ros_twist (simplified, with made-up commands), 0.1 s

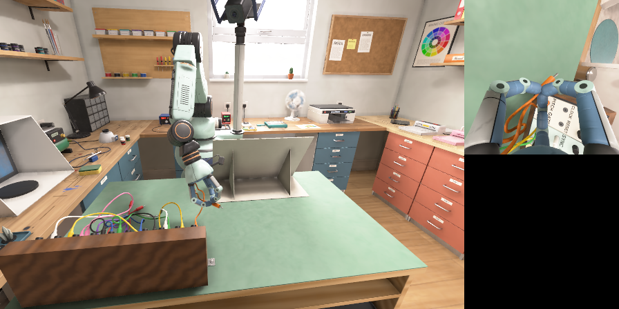R 565 31 933, 35 38 -85, 93 -23 28, 2, tips 0 -9 133, 7 4 129, -8 7 133. Base. Camera 1140 12 1339, -92 13 -38, 13 99 1

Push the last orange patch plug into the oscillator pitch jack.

twist: {linear: {x: 0.005, y: -0.109, z: 0.186}, angular: {x: -0.49, y: 0.60, z: -0.54}}
gripper: {position: 0.000}
thumb: {thumb_x: 0.000, thumb_y: 0.000, thumb_z: 0.000}
index: {index_x: 0.000, index_y: 0.000, index_z: 0.000}
middle: {middle_x: 0.000, middle_y: 0.000, middle_z: 0.000}
cmd_vel: {linear: {x: 0.000, y: 0.000}, angular: {z: 0.00}}
